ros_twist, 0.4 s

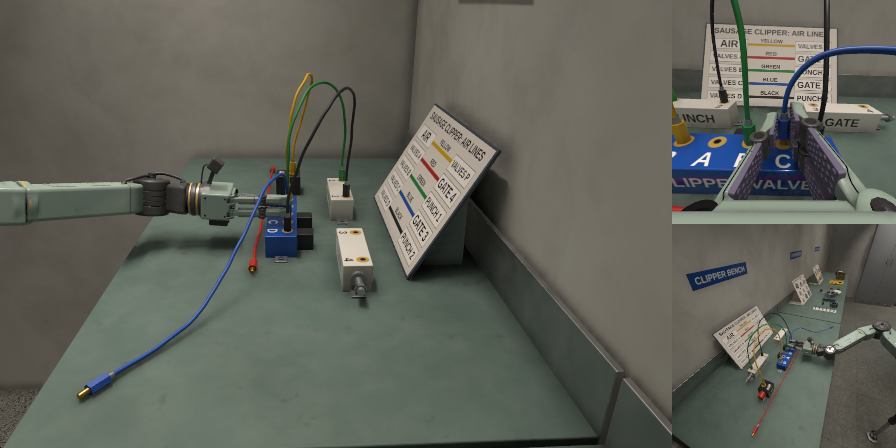R 912 -71 82, 100 -1 -7, -1 -100 3, 14. Base. Camera 934 -1074 452, 8 92 -38, 100 -8 2

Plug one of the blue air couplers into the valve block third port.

twist: {linear: {x: 0.002, y: 0.000, z: -0.044}, angular: {x: 0.01, y: 0.09, z: 0.01}}
gripper: {position: 0.000}
cmd_vel: {linear: {x: 0.000, y: 0.000}, angular: {z: 0.000}}
